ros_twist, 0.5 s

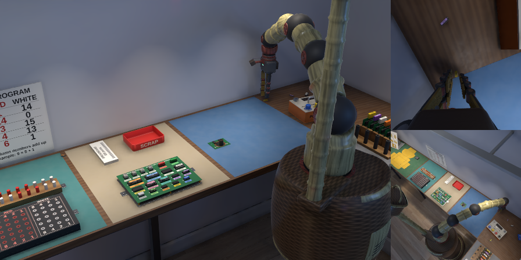R 643 -511 47, 0 1 -100, -81 58 0, 19. Base. Camera -520 1213 990, 60 -63 -49, -73 -69 -1

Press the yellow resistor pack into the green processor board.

twist: {linear: {x: 0.000, y: 0.005, z: -0.001}, angular: {x: 0.00, y: 0.00, z: 0.00}}
gripper: {position: 0.019}
cmd_vel: {linear: {x: 0.000, y: 0.000}, angular: {z: 0.000}}
